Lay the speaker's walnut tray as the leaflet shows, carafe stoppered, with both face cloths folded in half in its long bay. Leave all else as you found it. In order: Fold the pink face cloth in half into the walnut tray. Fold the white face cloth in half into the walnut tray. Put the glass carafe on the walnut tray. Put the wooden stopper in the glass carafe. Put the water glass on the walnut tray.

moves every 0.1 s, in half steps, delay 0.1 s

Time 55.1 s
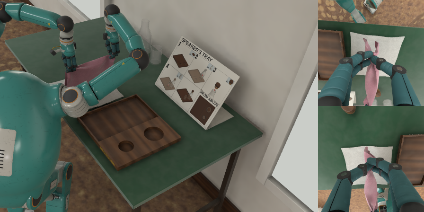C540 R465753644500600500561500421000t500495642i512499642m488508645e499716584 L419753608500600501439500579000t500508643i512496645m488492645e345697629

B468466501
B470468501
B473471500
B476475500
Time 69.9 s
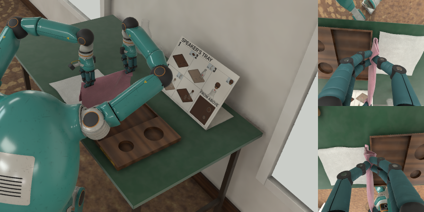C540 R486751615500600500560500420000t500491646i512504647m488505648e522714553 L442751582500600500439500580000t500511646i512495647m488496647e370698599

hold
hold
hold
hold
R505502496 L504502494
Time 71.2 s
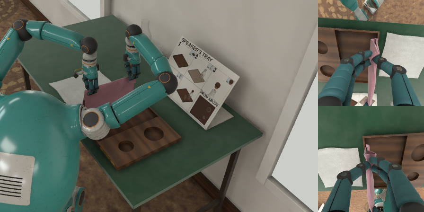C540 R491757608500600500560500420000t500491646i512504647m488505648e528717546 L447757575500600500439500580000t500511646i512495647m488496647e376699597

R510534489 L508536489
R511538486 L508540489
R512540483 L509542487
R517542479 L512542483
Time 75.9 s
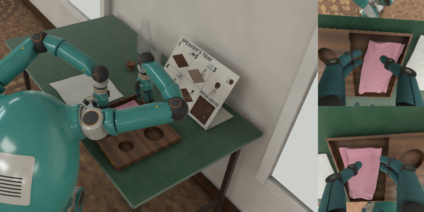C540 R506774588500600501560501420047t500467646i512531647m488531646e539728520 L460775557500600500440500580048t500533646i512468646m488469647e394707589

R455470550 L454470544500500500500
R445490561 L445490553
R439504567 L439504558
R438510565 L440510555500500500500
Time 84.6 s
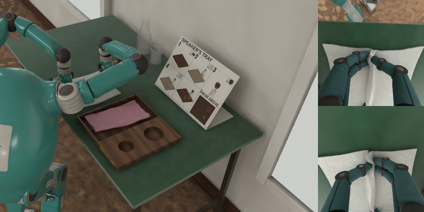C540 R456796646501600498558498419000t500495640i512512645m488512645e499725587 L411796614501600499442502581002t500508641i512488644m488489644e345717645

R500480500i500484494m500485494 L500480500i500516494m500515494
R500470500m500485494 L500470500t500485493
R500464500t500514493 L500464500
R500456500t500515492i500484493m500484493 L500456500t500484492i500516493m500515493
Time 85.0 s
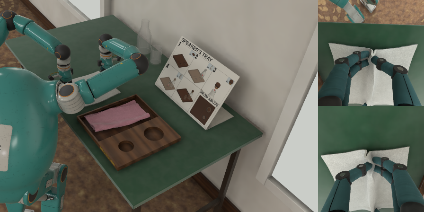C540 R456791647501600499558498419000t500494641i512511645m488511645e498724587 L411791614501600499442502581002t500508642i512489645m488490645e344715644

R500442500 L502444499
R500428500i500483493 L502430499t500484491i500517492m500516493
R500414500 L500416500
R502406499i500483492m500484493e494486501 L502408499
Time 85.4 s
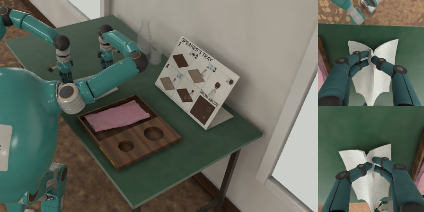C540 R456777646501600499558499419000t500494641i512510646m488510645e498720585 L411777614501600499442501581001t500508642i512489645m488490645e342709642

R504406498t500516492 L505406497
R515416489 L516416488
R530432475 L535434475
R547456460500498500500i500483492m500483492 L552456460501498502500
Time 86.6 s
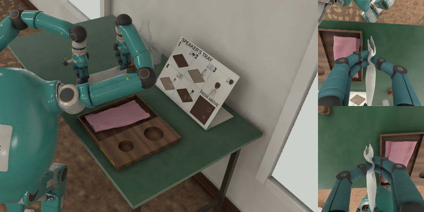C540 R478753624500600500560500420000t500494642i512510646m488511646e507724562 L434753591500600500440500580001t500508642i512489645m488490645e365700620

hold
hold
B499499500
B495495500
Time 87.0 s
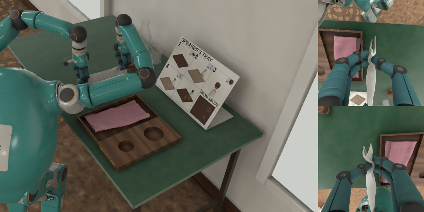C540 R478753625500600500560500420000t500494642i512510646m488510646e507724562 L434753591500600500440500580001t500508642i512489645m488490645e366700620

B490490500
B484484500
B478478500
B474473500
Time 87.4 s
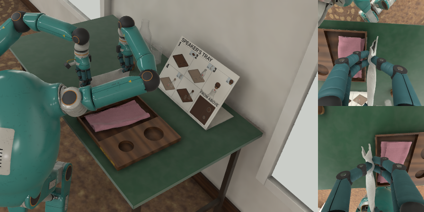C540 R483753619500600500560500420000t500494642i512510646m488510646e511724557 L438753586500600499440500580001t500508642i512489645m488490645e369700616

B471470500
B468467500
B466466500
B466466500
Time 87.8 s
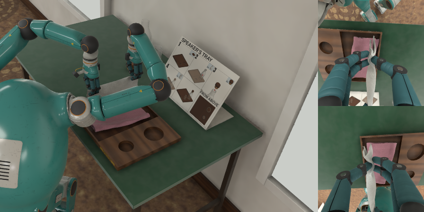C540 R494753604500600500560500420000t500494642i512510646m488510646e522724543 L450753570500600500440500580001t500508642i512489645m488490645e380700601

B467466500
B468468500
B471471500
B475475500
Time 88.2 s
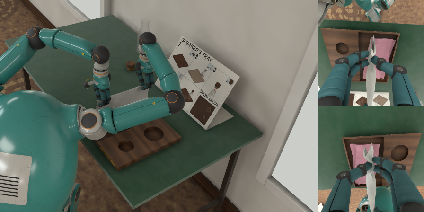C540 R507753587500600500560500420000t500494642i512510646m488510646e535724526 L463753554500600500440500580001t500508642i512489645m488490645e393700584

B480479500
B485485500
B491490500
hold
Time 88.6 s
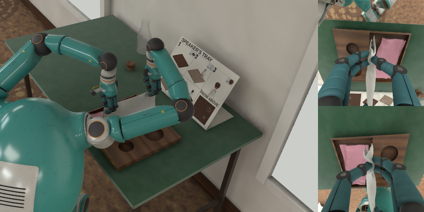C540 R514753577500600500560500420000t500494642i512510646m488510646e543724515 L470753544500600500440500580001t500508642i512489645m488490645e401700574

hold
hold
hold
hold
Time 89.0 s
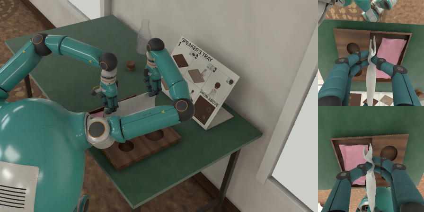C540 R514753578500600500560500420000t500494642i512510646m488510646e544724515 L470753544500600500440500580001t500508642i512489645m488490645e402700573

hold
hold
hold
hold
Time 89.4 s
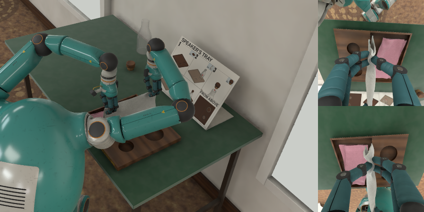C540 R515753577500600500560500420000t500494642i512510646m488510646e544724515 L470753544500600500440500580001t500508642i512489645m488490645e402700573

hold
hold
R496512506 L496512506
R493526512 L493526512
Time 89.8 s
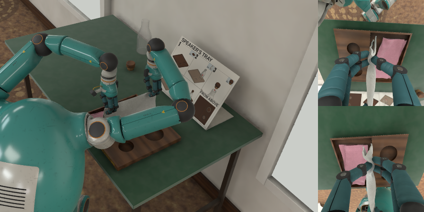C540 R514753577500600500560500420000t500494642i512510646m488510646e544724515 L470753544500600500440500580001t500508642i512489645m488490645e402700573

R487542519 L489542519
R483552524 L484552523500498500500
R480554527 L478554528
R477552531 L475552532
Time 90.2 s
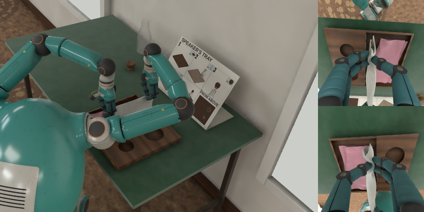C540 R511763582500600500560500420000t500494642i512510646m488510646e543724516 L467763548500600500440500580001t500508642i512489645m488490645e400703578

R474548534 L474550534
R473548537 L471546538
R470546539 L470544539
R470544539 L470544539
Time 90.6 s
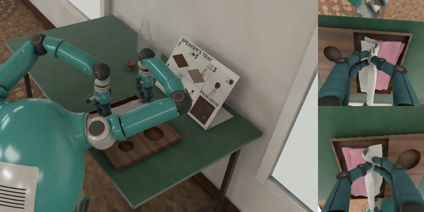C540 R505774590500600499560500420000t500494642i512510646m488510646e541722523 L461774557500600500440500580001t500508642i512489645m488490645e394708585

R471542538 L471542538
R473540537 L472540535
R476534534 L473536533
R478528528e488506530 L478530528
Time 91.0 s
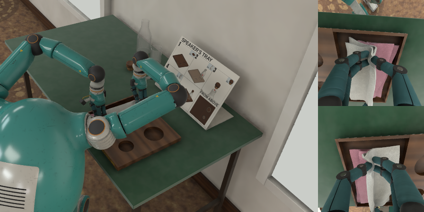C540 R499783598500600499560500420000t500494642i512510646m488510646e537721533 L455783565500600500440500580001t500508642i512489645m488490645e388712592

R482524522 L483524524
R485518520 L485518520
R489512514 L489512514
R494508510 L492506511
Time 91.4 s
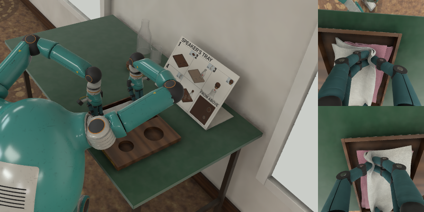C540 R495788603500600500560500420000t500494642i512510646m488510646e534722539 L451788570500600500440500580001t500508642i512489645m488490645e384715596

R496504506 L495504504
hold
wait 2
Rt500515492i500484492m500485493 Lt500486493i500515494m500513494
Rt500503498i500494497m500495497 Lt500497499i500505498m500504498
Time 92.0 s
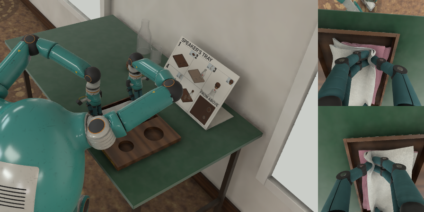C540 R495789604500600500560500420000t500494642i512510646m488510646e533722541 L450789571500600500440500580001t500508642i512489645m488490645e382716596

Rt500489502i500506500m500506500 Lt500509503i500494501m500493501
Rt500484503i500510500m500510500 Lt500514503i500490501m500489501
Rt500483504i500512501m500511501 Lt500515503i500490501m500489501
Rt500491502i500507501m500507501 Lt500509502i500494501m500493501
Lt500503500i500498500
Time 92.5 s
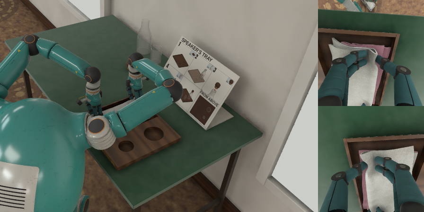C540 R495789604500600500560500420021t500480645i512518646m488518646e533722541 L450789571500600500440500580022t500520645i512481647m488481646e382716596

hold
R500492500t500501500 L500492500t500499500
R500480500 L500480500
R500464500 L500464500
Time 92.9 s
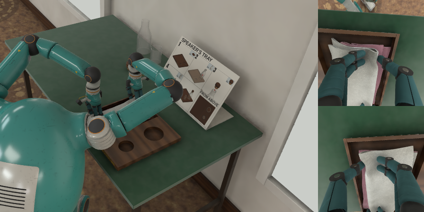C540 R495788604500600500560500420027t500477646i512521647m488521647e533722540 L450788571500600500440500580027t500523645i512479647m488479647e382716596

R500448500 L501448502
R500440500 L500440500
R500442500 L500442500
R500448500 L500448500
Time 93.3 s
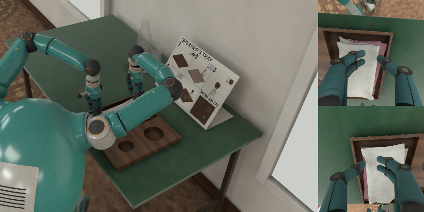C540 R495778604500600500560500420026t500478646i512521647m488521647e533719539 L450778571500600500440500580026t500522646i512479647m488479647e381711595

R500456500 L500456500
R500468500 L501466502
R500480500e499502503 L500480500
R500490500 L500490500502502499500
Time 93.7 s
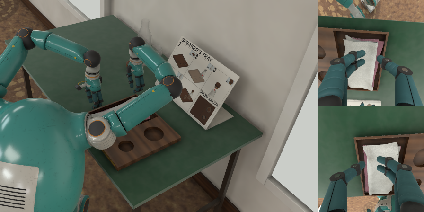C540 R495768604500600500560500420026t500478646i512521647m488521647e532716539 L450768571500600500440500580026t500522646i512479647m488479647e380706593

hold
L500498500500500500500
L500500500
hold
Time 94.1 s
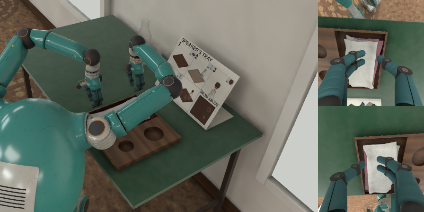C540 R495767604500600500560500420026t500478646i512521647m488521647e532717539 L450767571500600500440500580026t500522646i512479647m488479647e379706593

B501501498
B502503492
R498500501 B504507482
B506510472
B509513464
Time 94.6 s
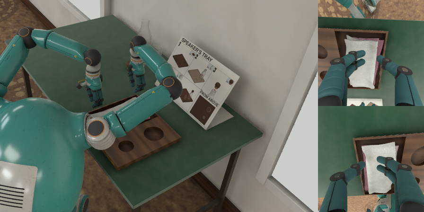C540 R497767603500600500558500418026t500478646i512521647m488521647e532717537 L451767570500600500442500582026t500522646i512479647m488479647e381706594

B511516456
B513519448
B514521441
B516523436
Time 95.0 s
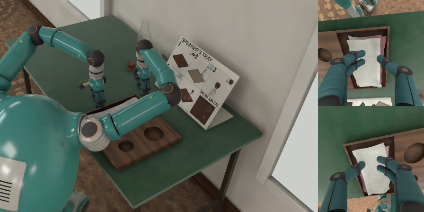C540 R504767595500600500547500412026t500478646i512521647m488521647e531717526 L455767569500600500454500589026t500522646i512479647m488479647e389706602

B517525431
B518526426
B519527423
B520528421
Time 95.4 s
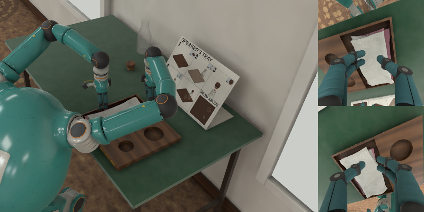C540 R514767582500600500527500404026t500478646i512521647m488521647e525717508 L461767567500600500473500596026t500522646i512479647m488479647e403706613

B520528420
B520528421
B520527423
B519526425
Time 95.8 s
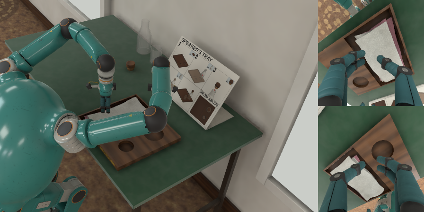C540 R522767563500600500503500400026t500478646i512521647m488521647e515717489 L466767562500600500498500600026t500522646i512479647m488479647e421706621

B518525428
B516524433
B515522439
B513520445
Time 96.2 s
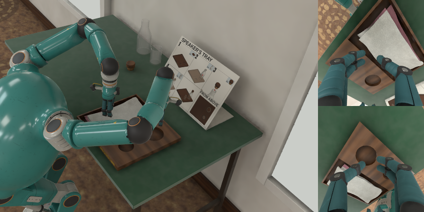C540 R525767546500600500480500402026t500478646i512521647m488521647e502717475 L471767557500600500520500598026t500522646i512479647m488479647e440706624

B511517452
B510514460
B508511469
B505508478
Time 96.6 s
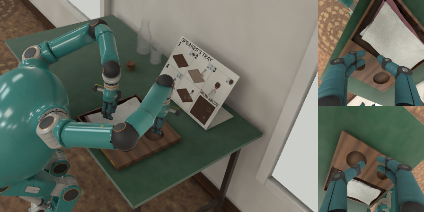C540 R525767534500600500466500406026t500478646i512521647m488521647e491717467 L473767552500600500534500594026t500522646i512479647m488479647e452706624

B502505487
hold
hold
hold
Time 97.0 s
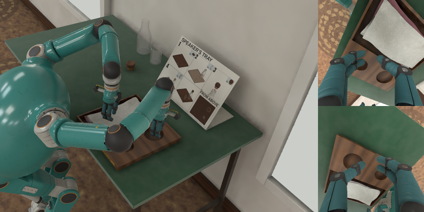C540 R524767530500600500462500408026t500478646i512521647m488521647e488717465 L473767551500600500539500592026t500522646i512479647m488479647e456706623

hold
hold
R496500497500496500500 L502500514503504501500t500506500i500494500m500495500
R493500494501492497500 L506500532504508500500t500514500i500486500m500486500
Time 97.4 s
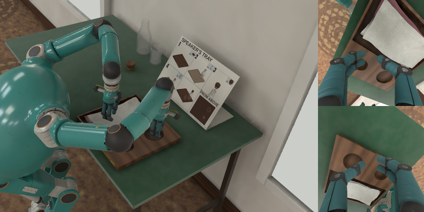C540 R524767530500600500462500407026t500478646i512521647m488521647e488717465 L473767551500600500539500592027t500522646i512479647m488479647e456706623

R487500491500486496500 L513500556507514501500t500521500i500478500m500479500
R481500489500480496500 L516500576511522504500t500519500i500480500m500481500
R478500486500478496500 L521500592512526506500i500487500
R477500484500476496500 L522498598513526505500
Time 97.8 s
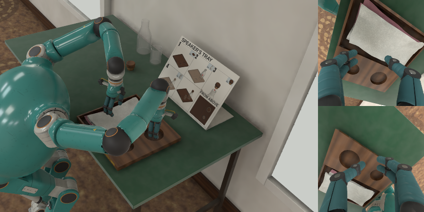C540 R521767528503600501474501403026t500478646i512521647m488521647e486717462 L476767565499600506551495586068t500543646i512458647m488459647e455707631

R476500483500476496500 L522496602515528504500
R477500480502476495500 L522494602515528504500
R477500480500478496500 L523490600515528504500m500499500
R479500479500478496500 L523488600515528504500
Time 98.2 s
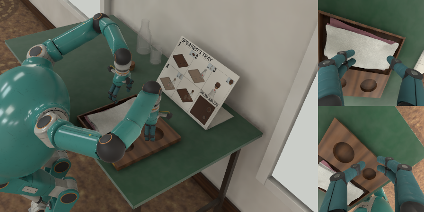C540 R516767524507600502492503400026t500478646i512521647m488521647e482719455 L482766588499599517568488573074t500546646i512455647m488455647e452709644

R482500480500480496500 L522486602515528504500
R481500478500480496500 L522484602515528504500
R481500478500480496500 L523482600515530504500
R481500478501480497500 L523482600517530503500e463484535
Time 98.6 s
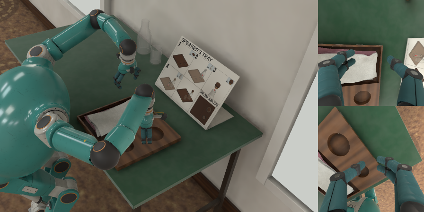C540 R511767519510599503508503400026t500478646i512521647m488521647e478721449 L487762611501596528582484555075t500546646i512455647m488455647e446710655

R481500478501482497500 L521482601517528503500e457474531
R480500476500482496500 L519478601515530504500e459486535
R481498478500482496500 L519478601515530504500e463498538
R482498480501484497500 L519478601515530504500
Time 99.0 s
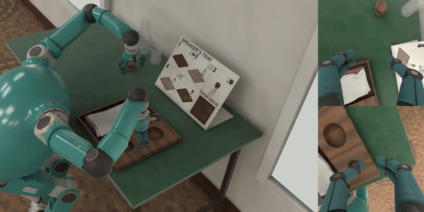C540 R507767514513599505522502403026t500478646i512521647m488521647e473724443 L492758634506592538593481532075t500546646i512455647m488455647e438707663

R482500480499486498500 L518476598515530504500
R481502478499486498500 L516476599517530503500
R481500478501486497500 L517474601517530503500
R481500478501486497500 L517474601517532503500
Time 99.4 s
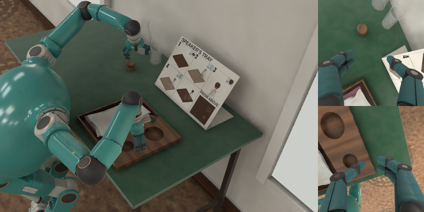C540 R503767509514599507533502406026t500478646i512521647m488521647e469727438 L496752656513588547598481509075t500546646i512455647m488455647e430708671

R479498479501488497500 L514474600515532504500
R480494481499488498500 L510474601515530504500e457500525
R480488481499488498500 L506472601517530503500e457508527
R478480482501490497500 L504472602517532503500
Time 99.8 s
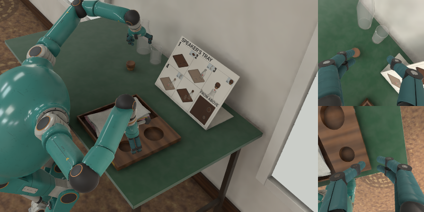C540 R499766505516598509542501409026t500478646i512521647m488521647e464731434 L499746679522582552597485484075t500546646i512455647m488455647e421709678

R477470484501490497500e485504492 L498474603518532505500
R478462486499490498500e490500494 L490476600518532505500
R476458487499492498500e497500499 L486476595515530504500
R477454489500494500500e500498500 L485478589512528503500
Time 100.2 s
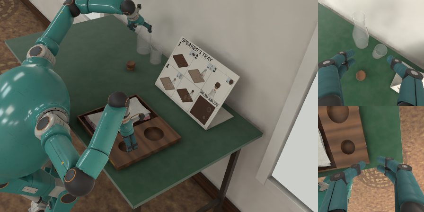C540 R494759502517598511549501413026t500478646i512521647m488521647e460732431 L498741701532576556591491459075t500546646i512455647m488455647e410712684

R480456492500494500500 L485480580512524503500
R484462494 L486482569512520501500
R487470495500496500500 L488486554510518502500
R489476496500496500500 L490490545507514501500
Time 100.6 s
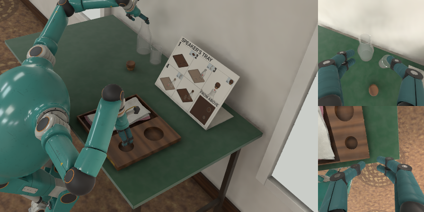C540 R489750500518598511552500415026t500478646i512521647m488521647e461732432 L495736718541572556583497444075t500546646i512455647m488455647e401715688

R492484497 L494494529504510500500
R495490498 L497496517
L499498507503502501500
hold
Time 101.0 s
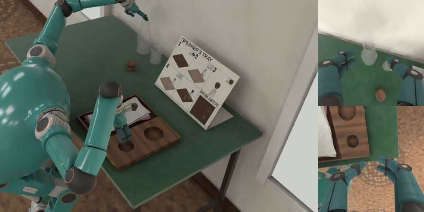C540 R488746499518598511553500415026t500478646i512521647m488521647e461731432 L494735724544571555579500438075t500546646i512455647m488455647e398716689

hold
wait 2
L504510509
L509522518
L515534526
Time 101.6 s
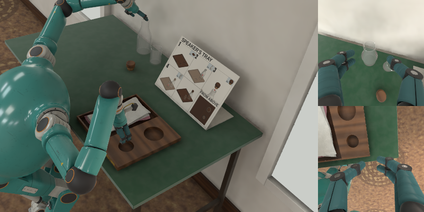C540 R488746499518598511553500415026t500478646i512521647m488521647e462731432 L494736725543571556579500438075t500546646i512455647m488455647e398716689

L520544533499498498500t500496500i500504500m500504500
L521546534i500505500m500505500
L519542531500500500500t500496500
L517534527t500496500i500504500m500504500
